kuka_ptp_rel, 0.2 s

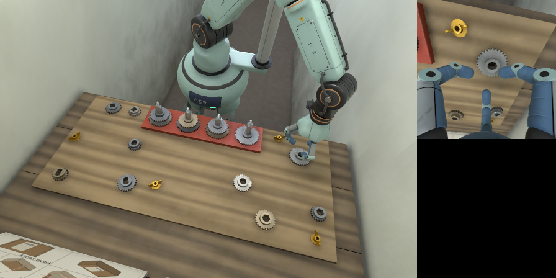R joints -52 27 102 -12 45 -9, 285 391 72, 1 -1 -100, 35 94 0, 46, tips 0 -31 133, 27 16 133, -27 15 132. Torso joints 209. Base. Camera 805 176 730, -58 -11 -81, -24 97 3

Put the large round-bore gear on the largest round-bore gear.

PTP_REL {A1 -0.20, A2 2.20, A3 -0.76, A4 -0.36, A5 -1.37, A6 0.67}
GRIP(46.7)
